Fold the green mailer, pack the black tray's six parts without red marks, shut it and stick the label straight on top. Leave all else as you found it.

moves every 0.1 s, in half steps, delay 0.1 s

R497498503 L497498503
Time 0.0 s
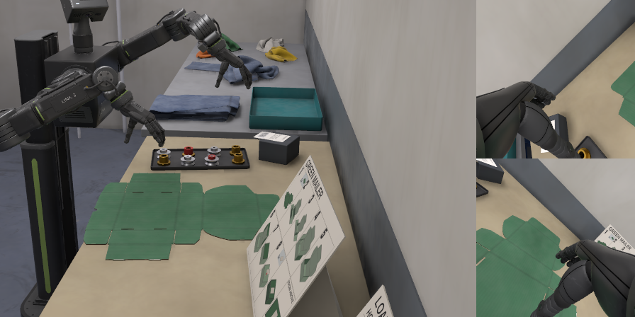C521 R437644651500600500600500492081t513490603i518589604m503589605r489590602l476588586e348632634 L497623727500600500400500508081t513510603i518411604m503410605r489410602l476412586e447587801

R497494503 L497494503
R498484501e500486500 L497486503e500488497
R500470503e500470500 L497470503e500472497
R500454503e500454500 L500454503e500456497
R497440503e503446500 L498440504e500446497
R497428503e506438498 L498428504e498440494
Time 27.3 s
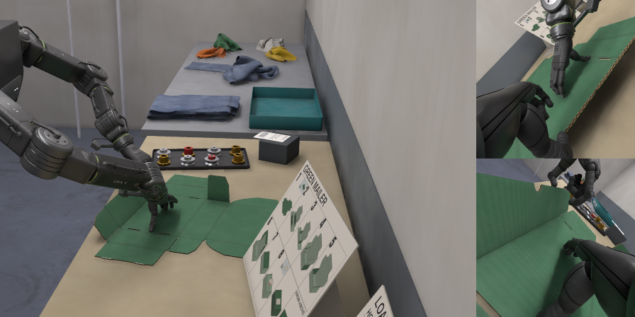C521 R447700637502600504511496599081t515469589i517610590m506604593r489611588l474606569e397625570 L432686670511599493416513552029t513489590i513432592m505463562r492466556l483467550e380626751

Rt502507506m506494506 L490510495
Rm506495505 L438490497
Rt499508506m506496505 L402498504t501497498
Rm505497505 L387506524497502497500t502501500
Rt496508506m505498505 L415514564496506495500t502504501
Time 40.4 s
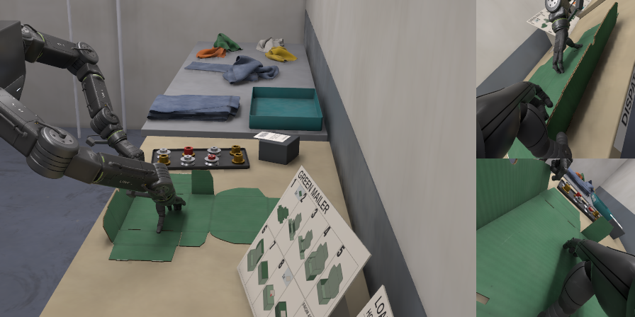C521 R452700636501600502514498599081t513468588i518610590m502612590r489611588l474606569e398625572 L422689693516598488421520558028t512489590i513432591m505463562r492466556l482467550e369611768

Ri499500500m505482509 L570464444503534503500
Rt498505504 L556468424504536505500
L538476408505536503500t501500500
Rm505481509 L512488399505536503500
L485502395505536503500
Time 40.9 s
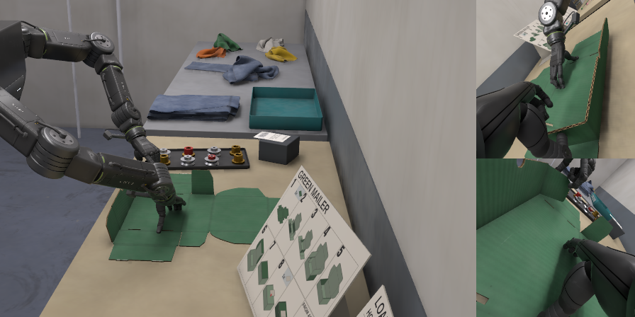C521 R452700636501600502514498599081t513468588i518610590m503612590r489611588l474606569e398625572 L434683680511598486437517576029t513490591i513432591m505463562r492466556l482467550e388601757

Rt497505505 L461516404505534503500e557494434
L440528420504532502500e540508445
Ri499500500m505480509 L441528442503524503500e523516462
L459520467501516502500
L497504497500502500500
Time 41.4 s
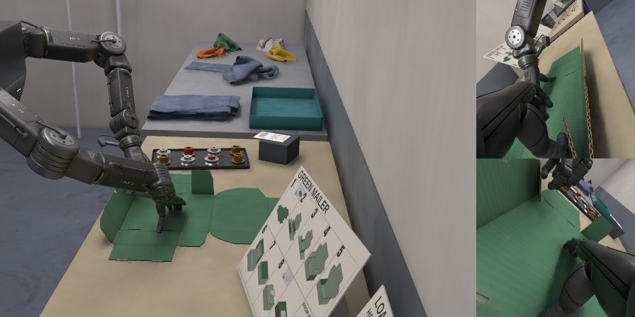C521 R452700636501600502515498599081t513468588i518610590m503612590r489611588l474606569e398625572 L425687664506599488455514588029t513489591i513432591m505463562r492466556l482467550e396602746

Rt497506505m505479509 L543484529499486498500
L570468561497474500500
L572456586497468500500
Rm505478509 L555454603500466500500
L533454611501468502500
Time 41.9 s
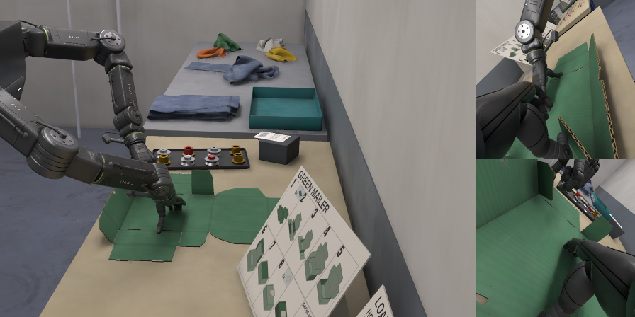C521 R452700636501600502515498599081t513468588i517610590m503612590r489611588l474606569e398625572 L434682673508599487444515582029t513489591i513432591m505463562r492466556l482467550e392596753

Ri500500499 L511468616503466500500
L491492617501462502500
Ri501500500m505477510 L477520616501460502500
Rt496506505 L466548612501462502500e410544560
L461566606501466502500
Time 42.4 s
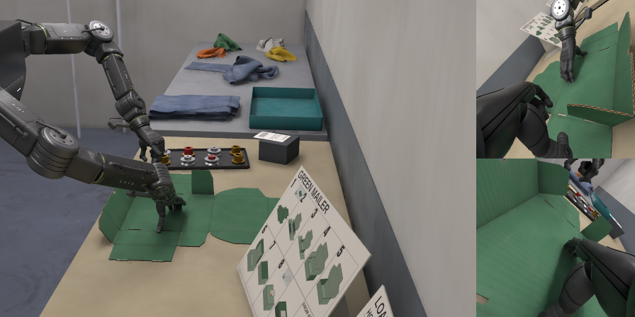C521 R452700636501600502515498599081t513468588i518610589m503612590r489611588l474605569e398625572 L434679697510599490425514565029t513489591i513432591m505463562r492466556l482467550e376597767

L459576603502466499500
Rm505476509 L466564584502474499500
L478542555502482499500
hold
hold
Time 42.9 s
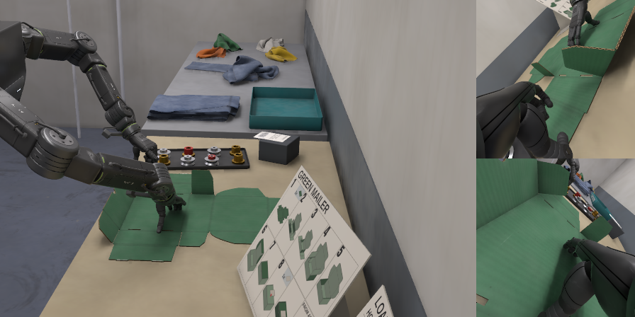C521 R452700636502600502515498599081t513468588i518610589m503612590r489611588l474605569e398625572 L427691714512599492414514550029t513489591i513432591m505463562r492466556l482467550e363605773

hold
Rt497507505m505476509
hold
Rt497507506m505475509
L502500496
L503500495
hold
Rt496507506
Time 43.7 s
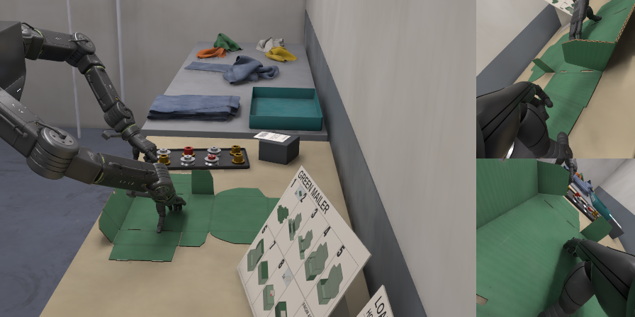C521 R452700636501600502515498599081t513468588i518610589m503611590r489611588l474605570e398625572 L427692714512599493414514549029t513489591i513432591m505463562r492466556l482467550e363605773

hold
Rm505475509 L500500497
hold
Rm505474509
L509500498500502500500
L517502501500506500500
L520520502
L514542501
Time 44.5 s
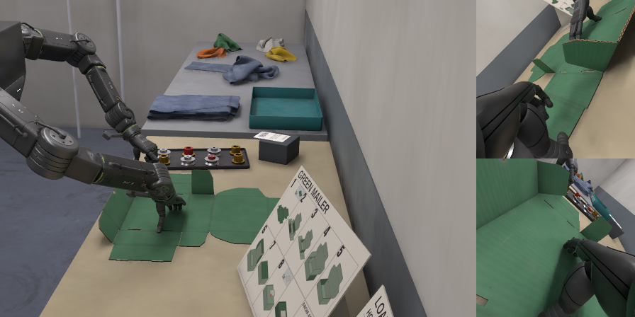C521 R452700636502600502515498599081t512468588i518610589m504611590r489611588l474605570e398625572 L429692714512599492415514550029t513489591i513432591m505463562r492466556l482467550e365606772

L510548499
Rt497508506m504474510 L507540499
L507524499
L509512498
Rm504475509 L514504498
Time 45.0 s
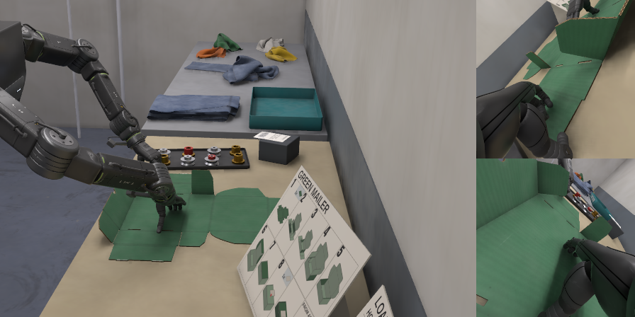C521 R452700636502600502515497599081t513468588i518610589m504611591r489611588l474605570e398625572 L431699715512599492415514551029t513489590i513432591m505463562r492466556l482467550e366611770

L520504496t499500500
Rm504475509 L519504497
hold
L512504498
L509502498
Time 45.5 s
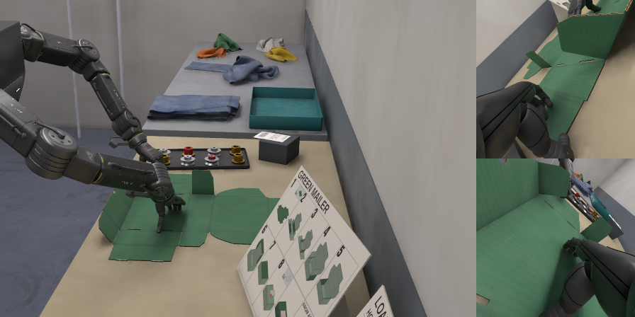C521 R452700636502600502515497599081t512469588i518610589m503610591r489611588l474605570e398625572 L433699715511599493415514551031t514491591i513432591m505463562r492466556l482467550e368610769

R493526495t499508506 L507496496494500490500t497497499
Rm505476509 L506488498488500479500
L503478497480500470500
L502466499479502466500t499496499
Rt498508507 L500450500482500466500
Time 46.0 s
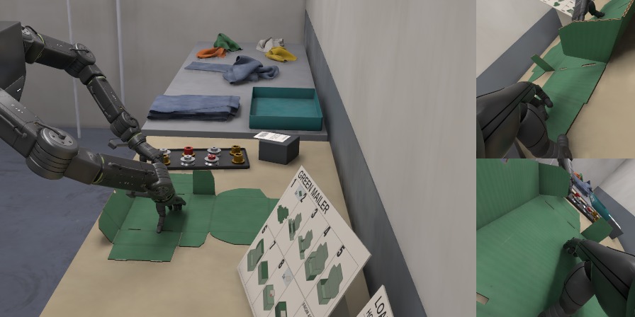C521 R452700636502600503515497599081t513468588i518610589m503610591r489611588l474605570e398625571 L433697714522596485417526550030t512491591i513432591m505463562r492466556l482467550e358618771

Rm506477509 L500434494486500470500
L505418481490500479500t500496499
L507406465
L507404447
L506408435
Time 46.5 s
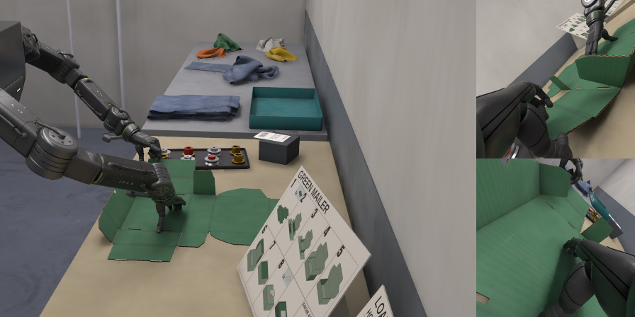C521 R452700636502600502515497599081t513468589i518610589m502610591r489611588l474605570e398625571 L433682711536590478423543547029t513489591i513432591m505463562r492466556l482467550e350616773

Rm507478509 L503432445
Lt499497498
L504482483
Lt497498498
L505496496
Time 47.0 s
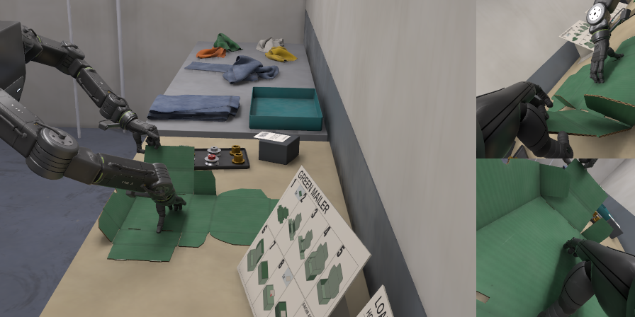C521 R452700636502600502515497599081t513468589i518610589m503610591r489611588l474605570e398625571 L433672703537590477423543547028t514488590i513432591m505463562r492466556l482467550e354613774

hold
Rm507479508 L500500500t497499499
L490502506503504503500
Rm508479508 L483516514502510506500
L486542527502520506500t499500499
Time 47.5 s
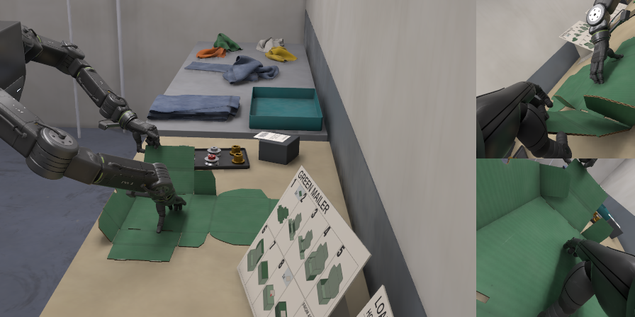C521 R452700636502600502516497599081t513468589i518610589m503610591r489611588l474605570e398625571 L433672704536591477423542548027t511488590i513432591m505463562r492466556l482467550e353611775

L491570536503530503500t501501500
Rt497509506m507480508 L496586542501534502500t502502500
L498594544501536502500
Rt496509506 L499596545501536502500t501502500
L505584537501532502500e515550471
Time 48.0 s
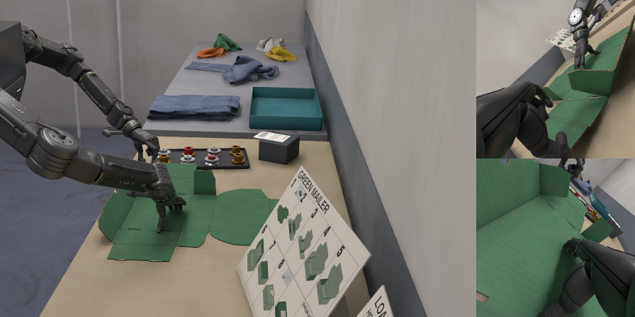C521 R453700636502600503516497599081t513468588i518610589m503610591r489611588l474605570e398625571 L431687711529591471434541563028t513488590i513432591m505463562r492466556l482467550e353617772

Rt496509507m507481508 L525556523500522500500t500501500e525540471
L535518507
L535476494501504502500
L523440481504498502500
L514408467507492505500
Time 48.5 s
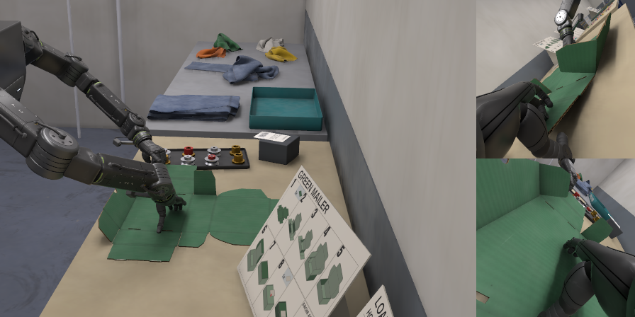C521 R453700636502600503516497599081t513468588i518610589m503610591r489611588l474605570e398625571 L436694714525591468443541571029t513489590i513432591m505463562r492466556l482467550e358619770

Rm507482508 L507392447508488506500
L506390427506484508500
L503398411505484506500
L500410398503484503500
L495426389503486503500
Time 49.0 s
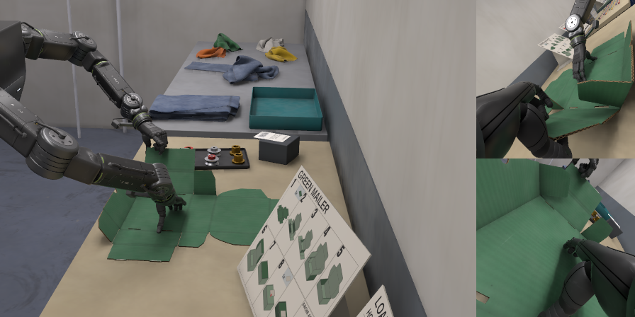C521 R453700636502600503516497599081t513468588i518610589m503610591r489611588l474605570e398625571 L437673701524594474435535567030t512490591i513432591m505463562r492466556l482467550e370597771

L495448379
Rm507483508 L493468383t501499499e585464436
L494484416t502499500e555484456
L488492458e520500483
L465498498t504498499e482508515
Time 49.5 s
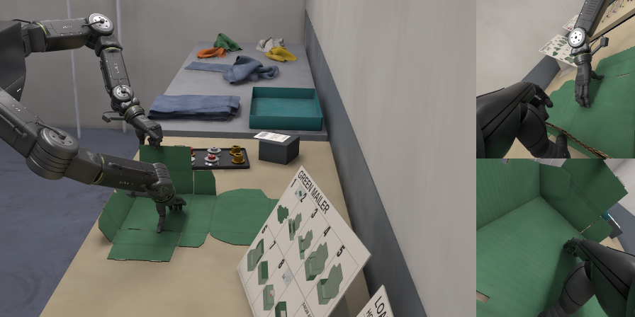C521 R453700636502600503516497599081t513468588i518610589m504610591r489611588l474605570e398625571 L437664681525594477431534564029t512490591i513432591m505463562r492466556l482467550e385588762

Rm507483508 L448496510500502500500e465510530
Rt496509507 L460488481504510502500e498490504
R490514498494496502500 L491484445510520505500
R495476497495500504500m507484508 L522494429514530507500t499501500
R502438490497506503500t497509507e510454468 L543508433518538509500
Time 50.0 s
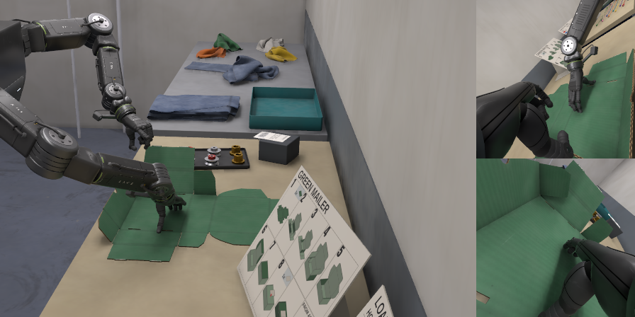C521 R452700636502600502516498599081t511469589i518610589m505610592r489611588l474605570e398624571 L430662677522595478435531570028t515488590i513432591m505463562r492466556l482467550e387585759

R518412472500514500500m504487505e507442452 L549516443521544509500
R533408449503522497500t502497498m499504498e500444448 L548518449521546509500t499501500
R546430422507528496500t503493495m496513494 L547518450521546509500
R559452403510534497500t503493494m495513494 L548520449521544509500
R569468392513536497500t502495496m496509495 L553522448521544509500
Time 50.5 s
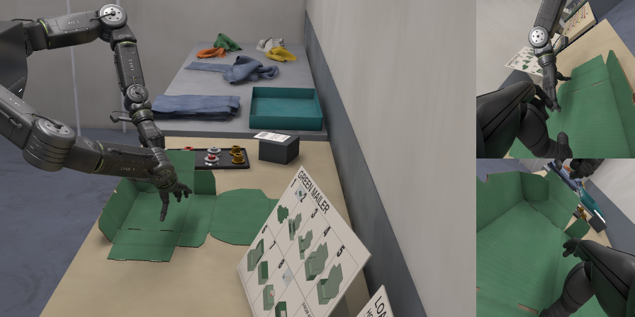C521 R458686627503600504529496596081t511472592i519610589m507604595r489611588l474605570e397615560 L440666665509599486459517590029t513489591i513432591m505463562r492466556l482467550e402576738

R572476390512536495500i499500500 L554524449521544509500
R571478388512536495500 L553524451521546509500e535524387
R563478398510534494500 L545520454518542509500e527540402
R540484430507524496500 L530512470512528505500e516534435
Le509526467
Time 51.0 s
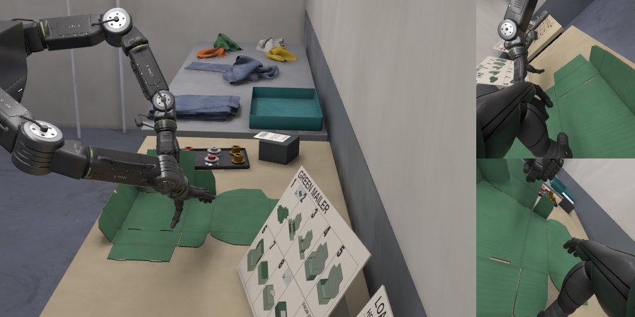C521 R473681605507599511552487585081t513469589i518610589m504610591r489611588l474605570e394615556 L451671655500600498488502599029t513489591i513432591m505463562r492466556l482467550e409580716

R505496490
hold
hold
hold
Rt500501501i500498502m500498501
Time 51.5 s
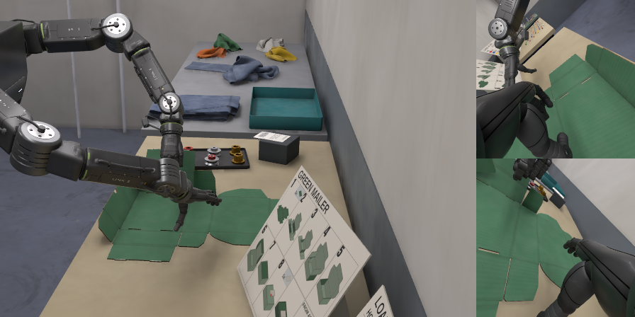C521 R475680603508599512554486583081t513469589i518610589m504610591r489611588l474605570e394616555 L452671654499600500491500600029t513489591i513432591m505463562r492466556l482467550e409581715

Rt500505505i498493506m499477506r500491505l500498502
Rt500512510i496486511m500445498r500453507l502476517
Rt502516511i496483511m501436480r501428485l506443512 L497500503
Rt501515509i497485509m502453468r502439463l508433484
Rr502470465l505454465
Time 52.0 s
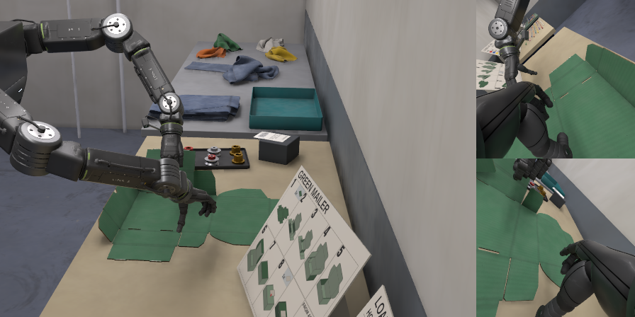C521 R475680603508599512554486583071t514484601i513593602m504543576r490540577l480548583e394616555 L452672654499600500491500600029t513489591i513432591m505463562r492466556l482467550e409581715

Rt499505503m501494488r501493482l502485470
Rt499502501m501498495r501499493l500498488
hold
Rr500500497l501500497 Lt500501502i500496502m500500502
Rl500501497 Lt501510508i500485505m499497513r500501505l500500502
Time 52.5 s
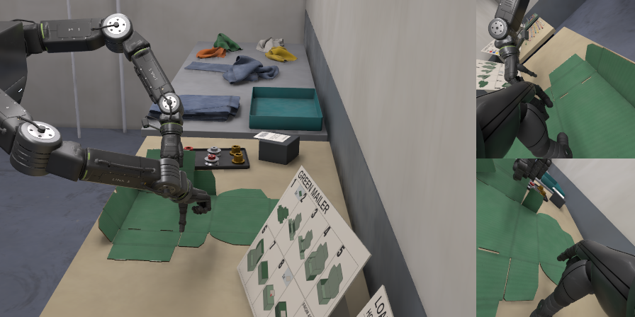C521 R475680603508599512554486583060t513489603i513587604m506536563r492534556l482532552e394616555 L452672654499600500491500600030t513490591i513431592m505463563r492466556l482467550e409581716

Lt501522509i502474503m498473531r498488529l500499518
Rl500500499 Lt500532502i504468498m498445531r496454541l497476536
Lt499532491i505473494m499434514r497429526l492441527
Lm500454499r499441506l491431501
Lm500479494r501465490l495452484
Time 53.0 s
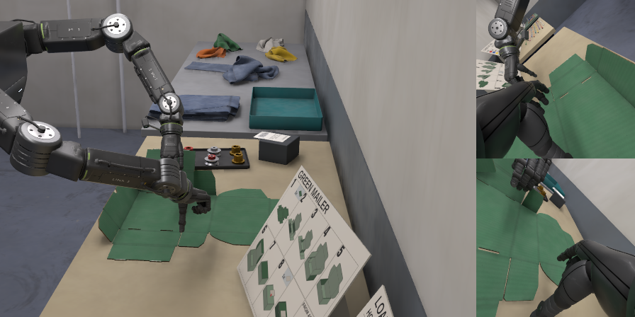C521 R475680603508599512554486583060t513489603i513587604m506536563r492534555l482533550e394616556 L452672654499600500491500600081t513525595i517392591m503398595r488404595l475415585e409581716

Lm500491496r501486493l499480485
Rt500501500i500499500 Lm500495497r501492495l501494494
R498508501t500506502i500493500 L497528503t500500499
R498524501t500510499i500488492e502508512 L494568502e500574503
R498536501t500513494i500489490e507518523 L493604504e497612505
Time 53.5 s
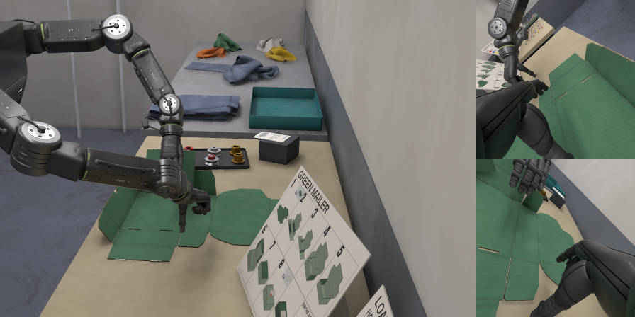C521 R475682602508599512554486583050t513495605i513578604m506536563r492534555l482533550e394616556 L452676654499600500492500600081t513531589i518390590m503390591r490389587l474395571e409585715

R500542503t499512489i500491487 L493620504e487632506
R500542503t500510488i500498494 L494616505500500497500e482628497
R497544503t500504493i500497496 L492602506e478616492
R497548503t500503497i500500499 L494584505e477598488
R497558503t500505500i501494498m500500498r500500499l500500499 L495570504e477582482
